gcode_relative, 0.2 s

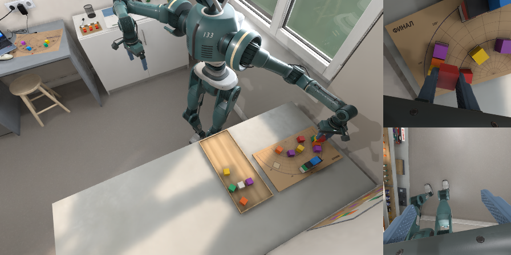R 348 -229 355, 0 0 -100, 0 -100 0, 110. L -78 701 122, 1 0 -100, 59 -81 1, 29. Base. Camera 763 606 1050, -37 -40 -83, -70 72 -3

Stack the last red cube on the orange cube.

T2 G91 G1 X-8.7 Y12.2 Z-24.8 A-0.1 B-0.1 C-0.9 S20.8
